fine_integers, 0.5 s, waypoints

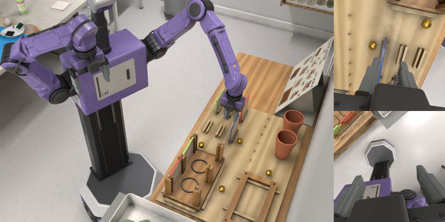R 374 -200 601, 0 0 -100, 0 -100 0, 94. L 493 358 189, 1 -1 -100, -88 -47 0, 34. Base. Camera 1305 -550 1454, -57 40 -72, 58 81 -1
37390,-19989,60070,-31399,-27,-16,9400,49338,35772,18873,26876,-16223,149,3416,0,0,0

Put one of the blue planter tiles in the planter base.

37401,-20017,60047,-31404,-31,-18,9400,48607,40355,15238,26920,-16237,32,3416,0,-2,-1
